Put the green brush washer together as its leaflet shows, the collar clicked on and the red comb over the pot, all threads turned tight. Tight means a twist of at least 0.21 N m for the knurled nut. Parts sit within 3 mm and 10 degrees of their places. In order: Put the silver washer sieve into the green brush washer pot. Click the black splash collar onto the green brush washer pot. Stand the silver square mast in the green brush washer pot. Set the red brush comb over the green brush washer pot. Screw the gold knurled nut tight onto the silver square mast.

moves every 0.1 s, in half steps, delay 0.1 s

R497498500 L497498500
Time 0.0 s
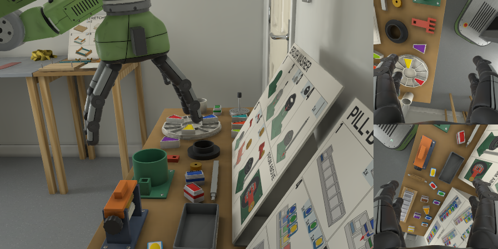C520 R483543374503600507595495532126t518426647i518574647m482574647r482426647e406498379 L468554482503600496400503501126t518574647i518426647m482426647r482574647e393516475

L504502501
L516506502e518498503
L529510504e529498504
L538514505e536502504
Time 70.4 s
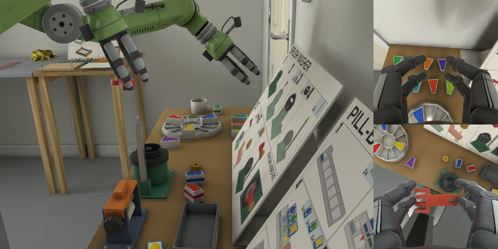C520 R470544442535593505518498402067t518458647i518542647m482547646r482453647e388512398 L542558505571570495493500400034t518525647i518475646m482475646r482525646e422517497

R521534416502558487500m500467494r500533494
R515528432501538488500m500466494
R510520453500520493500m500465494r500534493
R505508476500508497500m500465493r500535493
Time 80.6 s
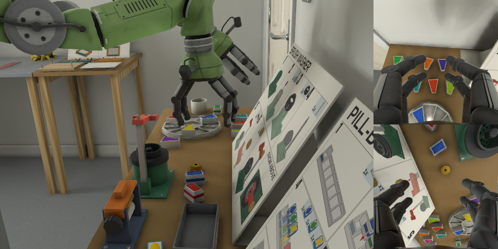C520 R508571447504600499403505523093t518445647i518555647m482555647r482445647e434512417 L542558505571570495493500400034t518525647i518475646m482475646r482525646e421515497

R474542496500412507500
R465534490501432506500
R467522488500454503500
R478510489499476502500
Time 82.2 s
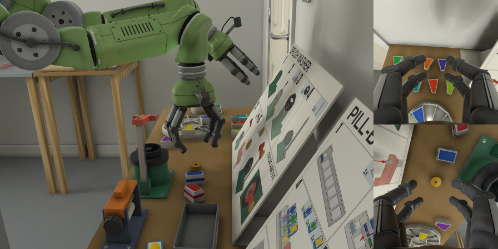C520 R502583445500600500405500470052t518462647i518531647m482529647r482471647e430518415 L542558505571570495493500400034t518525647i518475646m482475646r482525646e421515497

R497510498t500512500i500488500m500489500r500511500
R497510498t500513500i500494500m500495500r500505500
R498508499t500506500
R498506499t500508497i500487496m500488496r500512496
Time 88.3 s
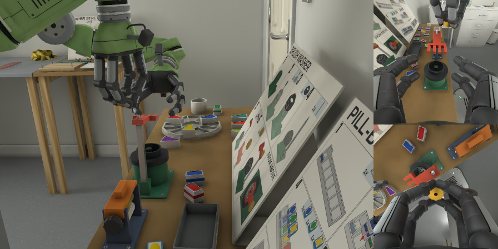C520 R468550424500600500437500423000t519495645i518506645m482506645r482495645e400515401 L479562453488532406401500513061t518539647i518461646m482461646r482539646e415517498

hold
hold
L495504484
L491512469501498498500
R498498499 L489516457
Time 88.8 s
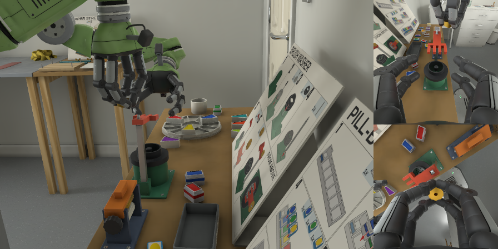C520 R468550424500600500437500423000t519495645i518506645m482506645r482495645e400515401 L479563451488532406401500513061t518539647i518461646m482461646r482539646e414518497

L488516455501498498500
L491512461
L493510468501500498500
L496506475
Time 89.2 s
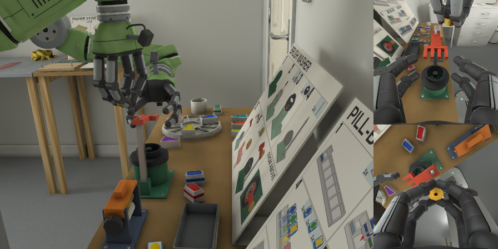C520 R468550424500600500437500423000t519495645i518506645m482506645r482495645e400515401 L477566443489533406401501512061t518539647i518461646m482461646r482539646e412520495

L497506480
hold
hold
hold
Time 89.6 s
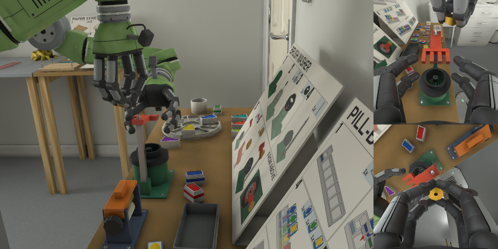C520 R468550424500600500437500423000t519495645i518506645m482506645r482495645e400515401 L477567440489533406401501512061t518539647i518461646m482461646r482539646e411520495

hold
Lt500494500i500506500m500506500r500494500
Lt500489500i500511500m500511500r500489500
Lt500488500i500512500m500512500r500488500
Lt500489500i500512500m500512500r500488500
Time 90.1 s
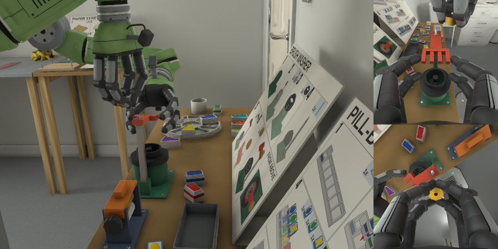C520 R468550424500600500437500423000t519495645i518506645m482506645r482495645e400515401 L477567440489533406401501512046t518530647i518468647m482470646r482530647e411520495

Lt500497499i500505499m500503499r500497499
Lt500491497i500515496m500509497r500490497
Lt500484494i500525492m500517494r500483494
Lt500481494i500526492m500518494r500482494
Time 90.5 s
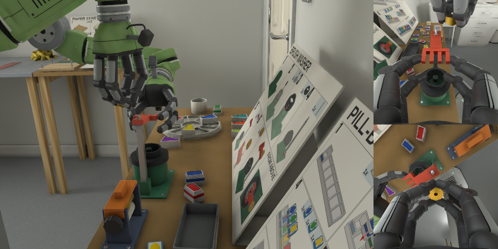C520 R468550424500600500437500423000t519495645i518506645m482506645r482495645e400515401 L477567440489533406401501512044t518529647i518469647m482482643r482517644e411520495

Lt500479494i500529491m500515495r500485495
Lm500507498r500493498
hold
hold
L498496499503500500500
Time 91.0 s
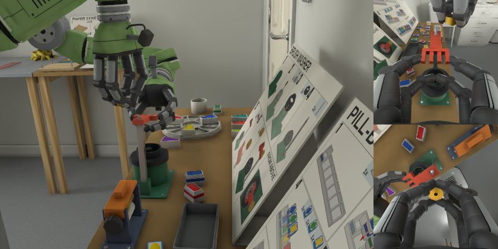C520 R468550424500600500437500423000t519495645i518506645m482506645r482495645e400515401 L477567440489533406401501512043t518528647i518469647m482493640r482506640e411520495

L500492497508500499500
L500488497514500498500
L498484496520502497500
L498484496520502497500
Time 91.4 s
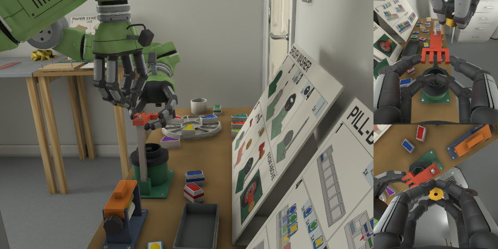C520 R468550424500600500437500423000t519495645i518506645m482506645r482495645e400515401 L477565439489542410401501513043t518528647i518469647m482493640r482506640e409519494

L500488497514500498500
L500492497508500499500
L498496499506502499500
hold
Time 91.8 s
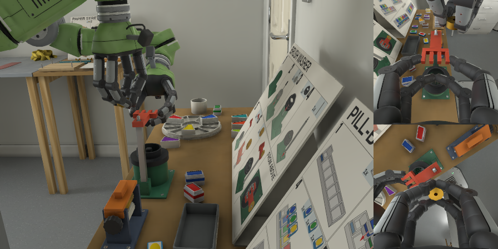C520 R468550424500600500437500423000t519495645i518506645m482506645r482495645e400515401 L477564439489549414401501513043t518528647i518469647m482493640r482506640e409517494

L498498499502500501500
L498498499
hold
hold
R509500491
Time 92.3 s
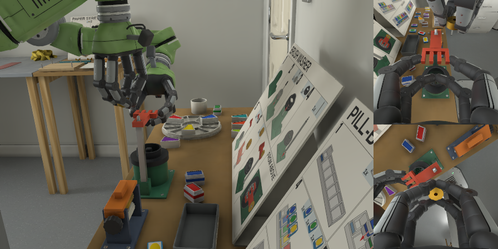C520 R468550424500600500437500423000t519495645i518506645m482506645r482495645e400515401 L477564439489550414401501513043t518528647i518469647m482493640r482506640e409517494

R521502485
R527502480e519492501 Le500502500
R527504480e519492501
R523508482e516498499
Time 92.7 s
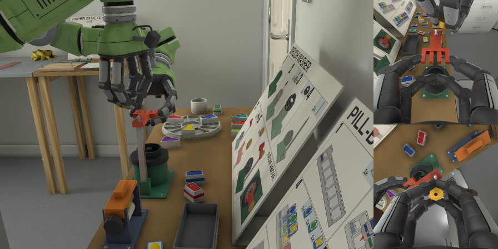C520 R472550421499600500437500423000t519495645i518506645m482506645r482495645e403514401 L477564439489550414401501513043t518528647i518469647m482493640r482506640e409517494

R514512488
R505506494
L497498500
hold
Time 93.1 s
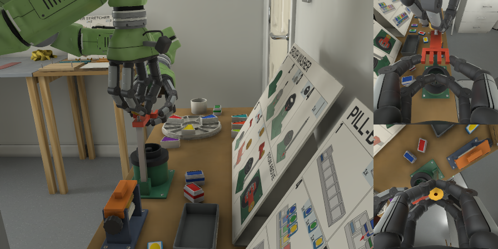C520 R475552419500600500437500423000t519495645i518506645m482506645r482495645e405515401 L477564439489550414401501513043t518528647i518469647m482493640r482506640e409518494

hold
hold
R499504502
R499508502498498499500
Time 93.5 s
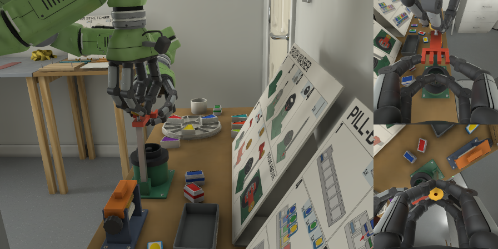C520 R475553419500600500437500423000t519495645i518506645m482506645r482495645e404515401 L477564439489550414401501513043t518528647i518469647m482493640r482506640e409518494

R497510500
R497508500
R498504499
hold
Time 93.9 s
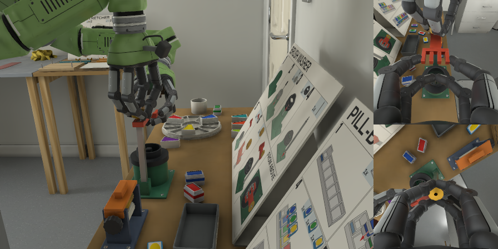C520 R475555419500600500437500422000t519495645i518506645m482506645r482495645e404516401 L477564439489550414401501513043t518528647i518469647m482493640r482506640e409518494

hold
hold
R497500500500512500500
R497500500500526500500
R497500500500546500500
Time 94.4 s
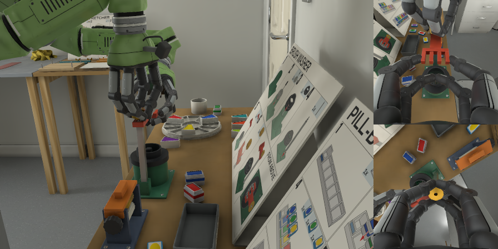C520 R475555419500600500433500426000t519495645i518506645m482506645r482495645e404516401 L477564439489550414401501513043t518528647i518469647m482493640r482506640e409518494

R497498500500566500500
R498498499501588498500t499509496
R498498499501604498500
R497498500500610500500r500514493
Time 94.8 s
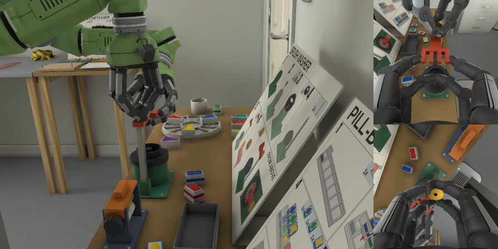C520 R475555419500600500405500469000t520498645i518503644m482503644r482498644e403513401 L477564439489549414401501513043t518528647i518469647m482493640r482506640e409518494

R497498500500612500500i500485492m500485492
R497498500500614500500t499510495
R500498500500614500500
R500498500500614500500r500515492e498486499
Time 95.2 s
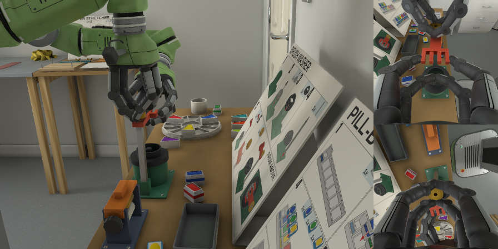C520 R475555419500600500413500549000t520497645i518503644m482503644r482498645e402508400 L477564439489549414401501513043t518528647i518469647m482493640r482506640e409518494

R498498499501614498500e498498499
R497498500501614498500e500502500
R497500500500612500500t499511494e500500500
R498500499500612500500e502500501
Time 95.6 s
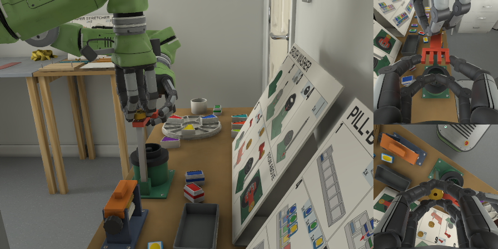C520 R475555419500600500476500597000t520496646i518503644m482503645r482498645e402507400 L477564439489550414401501513043t518528647i518469647m482493640r482506640e409518494

R498498499500614500500e500500500
R498498499501614498500e500500500
R497500500501614498500e500502500
R497500500500614500500m500484492e500500500
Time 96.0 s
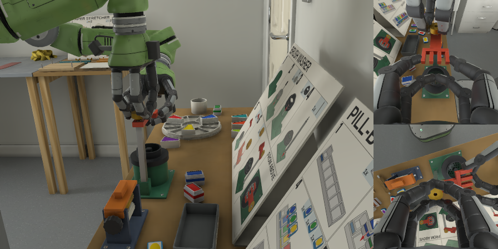C520 R475555419500600500554500584000t520496646i518503644m482504645r482498645e402507400 L477564439489550414401501513043t518528647i518469647m482493640r482506640e409518494

R497498500500614500500e502500501
R500498500501614498500e502500501
R498500499501614498500e500500500
R497500500500614500500e500500500
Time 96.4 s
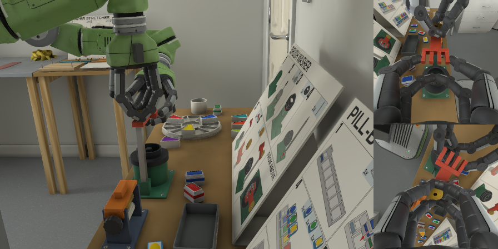C520 R475555419500600500599500517000t520496646i518503644m482503645r482498645e402507400 L477564439489549414401501513043t518528647i518469647m482493640r482506640e409518494

R497500500500612500500e502502501
R497500500501612498500
R498500499501614498500e498496499
R498498499500614500500e503504500 Le500494500
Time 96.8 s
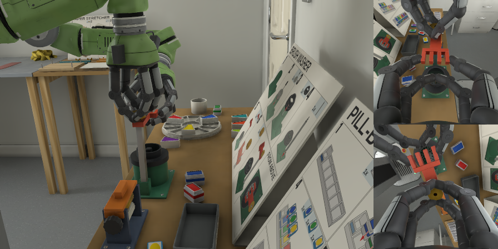C520 R475555419500600500580499440000t520496646i518503644m482504645r482498645e401507400 L477564439489549414401501513043t518528647i518469647m482493640r482506640e409518494

R499498502500612500500e504506501
R499500502501604498500
R499500502501592498500e500496500
R497498500500570500500
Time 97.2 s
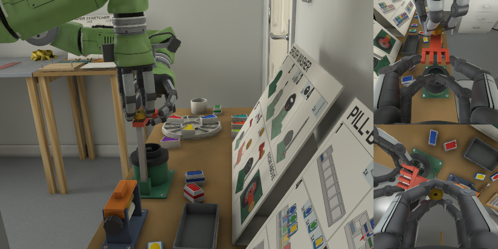C520 R475555419500600500515500401000t520496646i518503644m482505645r482498644e402506400 L477564439489549414401501513043t518528647i518469647m482493640r482506640e409517494

R498498499500550500500
R498498499501534498500
R498500499501520498500
R497498500500510500500e502506501 Le500498500
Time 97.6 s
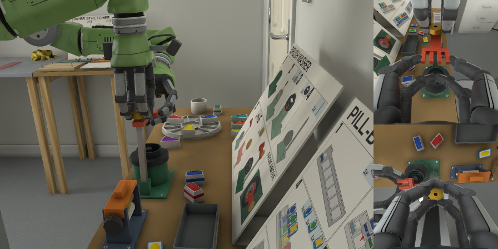C520 R475555419500600500481500402000t520496646i518503644m482504645r482499644e401505400 L477564439489549414401501513043t518528647i518469647m482493640r482506640e409517494

Rt499511495i500487494m500485492r500512494
Ri500486493m500484492r500513493
Rt499512494i500485492m500483491r500514492
Ri500484492r500515492
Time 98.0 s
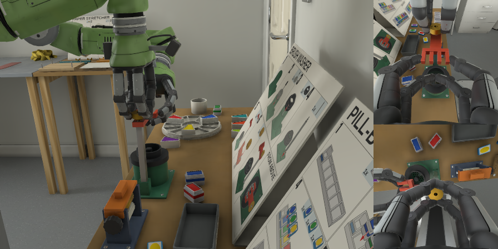C520 R475555419500600500478500402000t520497646i518503645m482504646r482498644e402506400 L477564439489550414401501513043t518528647i518469647m482493640r482506640e409517494

Rm500482491
hold
hold
R498500499500498500500t499506496i500490494m500489493r500509495
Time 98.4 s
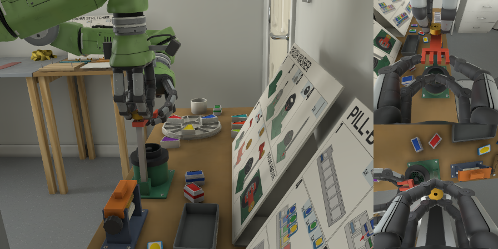C520 R475555419500600500479500402000t520497646i518503645m482504646r482498645e402506400 L477564439489550414401501513043t518528647i518469647m482493640r482506640e409517494

R497500500500494500500t499492499i500507499m500505498r500492499
R497500500500490500500t499480501i500520502m500519501r500479502
R499498502498486499500t499477502i500524503m500523502r500476503
R498498499498476499500i500522502m500521502r500479502
